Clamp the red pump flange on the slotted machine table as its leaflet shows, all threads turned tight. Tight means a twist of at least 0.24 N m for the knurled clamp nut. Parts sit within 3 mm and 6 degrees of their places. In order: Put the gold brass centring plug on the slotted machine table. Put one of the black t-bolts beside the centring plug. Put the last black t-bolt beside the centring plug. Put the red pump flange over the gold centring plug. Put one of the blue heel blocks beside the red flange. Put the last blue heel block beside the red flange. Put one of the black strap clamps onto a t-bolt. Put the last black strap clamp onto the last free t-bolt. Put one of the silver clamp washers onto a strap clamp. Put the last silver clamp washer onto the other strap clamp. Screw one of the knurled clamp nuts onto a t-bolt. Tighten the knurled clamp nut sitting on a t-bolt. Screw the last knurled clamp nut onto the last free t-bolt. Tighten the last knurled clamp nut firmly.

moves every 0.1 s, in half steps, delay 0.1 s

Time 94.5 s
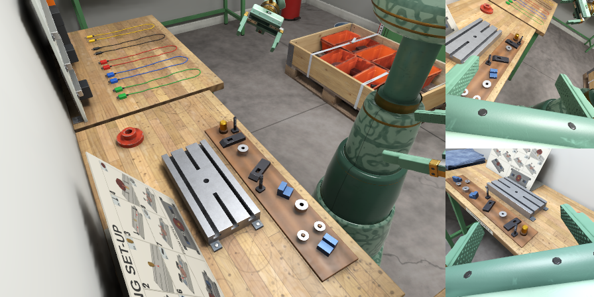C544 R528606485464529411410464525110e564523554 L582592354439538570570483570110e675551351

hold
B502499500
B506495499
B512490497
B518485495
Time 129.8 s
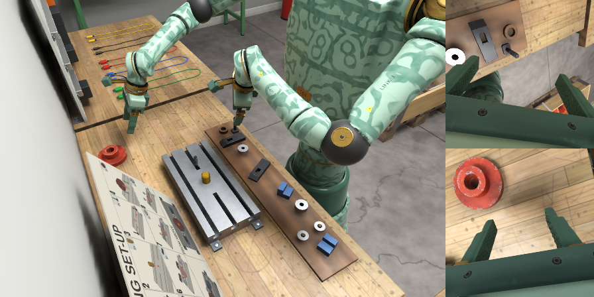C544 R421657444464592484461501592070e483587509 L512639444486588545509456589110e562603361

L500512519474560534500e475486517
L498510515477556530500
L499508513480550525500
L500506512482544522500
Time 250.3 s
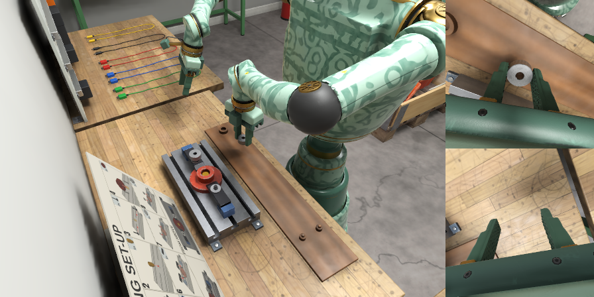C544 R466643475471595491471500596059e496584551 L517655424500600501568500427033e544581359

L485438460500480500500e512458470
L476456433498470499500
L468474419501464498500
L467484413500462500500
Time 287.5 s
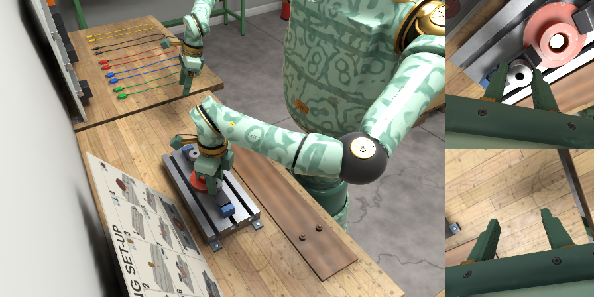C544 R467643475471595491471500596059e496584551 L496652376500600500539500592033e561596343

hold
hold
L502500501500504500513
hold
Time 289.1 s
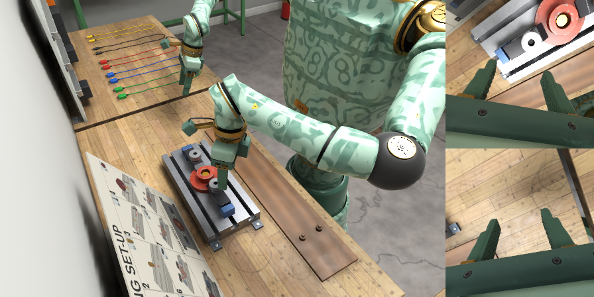C544 R466643475471595491471501596059e496584551 L505637369492600499524503597064e571588332

L556502462500464512503
L558502460500464512500
L556502459498464511504
L558502460497462512500
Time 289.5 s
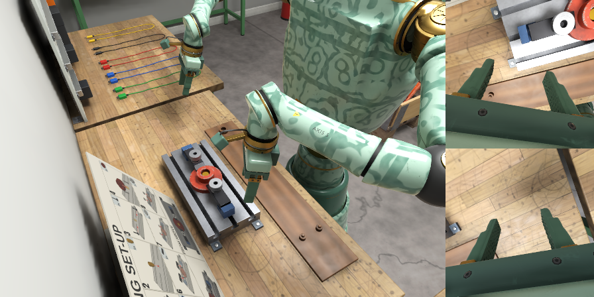C544 R466643475471595491471501596059e496584551 L518638360483598495494504600075e590588323

L558502460497462512503
L558502460499464513500
L555502461500466512500
L548502468499470509500
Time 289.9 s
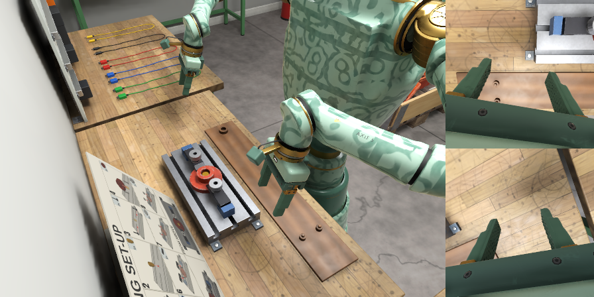C544 R467643475471595491471501596059e496584551 L528638353477597489470504595078e603586320

L536502475499476506500
L520500487500488504500
L506500494499496502503
hold
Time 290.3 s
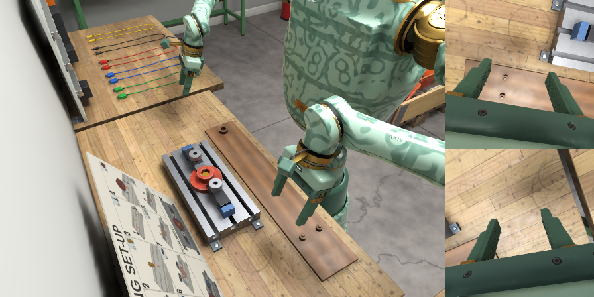C544 R467643475471595491471501596059e496584551 L536638348473595484455502589078e613584319

hold
hold
hold
hold
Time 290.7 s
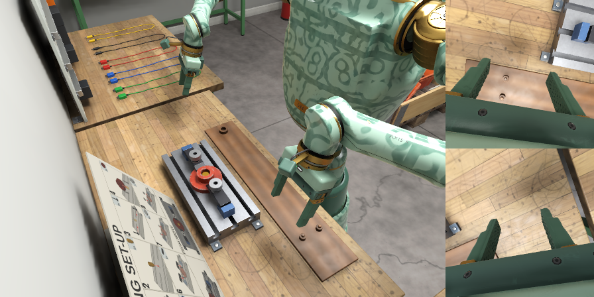C544 R466643475471595491471500596059e496584551 L536639347474595484454503589081e613584319

hold
hold
hold
hold
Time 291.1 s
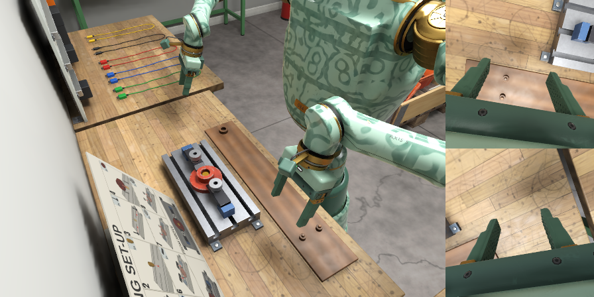C544 R467643475471595491471500596059e496584551 L536639347474595484454503589081e613584319

hold
hold
hold
hold
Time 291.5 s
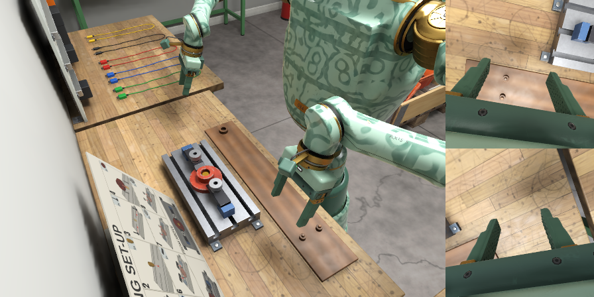C544 R467643475471595491471500596059e496584551 L536639347474595484454503589081e613584319

done
